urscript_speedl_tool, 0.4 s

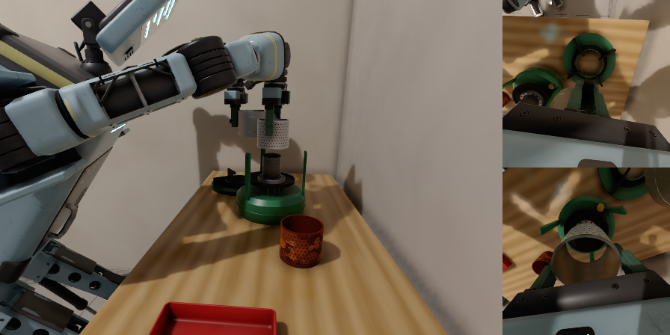R 68 98 808, 0 100 -1, 28 1 96, 94. L -59 104 1032, 0 100 0, 28 0 96, 16. Base. Camera 361, 0 26 97, 100 -1 0

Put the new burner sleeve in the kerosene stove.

speedl(in_tool([0.000, 0.001, 0.145, 0.00, 0.00, 0.00]), a=5) # right
rq_move(56) # right
speedl(in_tool([0.000, 0.000, 0.000, 0.00, 0.00, 0.00]), a=5) # left
rq_move(255) # left
set_base([0.000, 0.000, 0.000])
